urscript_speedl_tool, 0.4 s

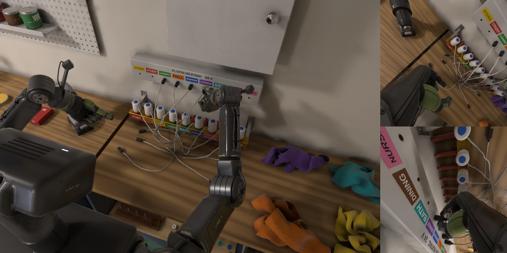R 70 629 805, -40 9 91, 5 100 -7, 5, tips 13 33 124, 16 60 125, 7 45 63, -10 43 56, -22 42 51. L -269 599 623, 88 46 -10, 31 -73 -61, 15, tips 15 -26 125, 15 -69 125, 6 -43 74, -10 -40 66, -22 -39 60. Base. Camera 875, 1 72 70, 100 -1 0

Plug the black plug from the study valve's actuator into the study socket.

speedl(in_tool([-0.015, -0.004, -0.108, -0.01, -0.04, -0.03]), a=5) # right
rq_move(211) # right
set_thumb([0.002, -0.015, 0.000]) # right
set_index([-0.002, 0.016, 0.000]) # right
set_middle([0.000, -0.002, 0.022]) # right
set_ring([0.000, -0.006, 0.016]) # right
set_little([0.002, -0.006, 0.017]) # right
speedl(in_tool([-0.047, 0.063, 0.260, -0.03, -0.20, 0.55]), a=5) # left
rq_move(214) # left
set_thumb([0.000, 0.000, 0.000]) # left
set_index([0.000, 0.000, 0.000]) # left
set_middle([0.000, 0.000, 0.000]) # left
set_ring([0.000, 0.000, 0.000]) # left
set_little([0.000, 0.000, 0.000]) # left
set_base([0.000, 0.000, 0.000])
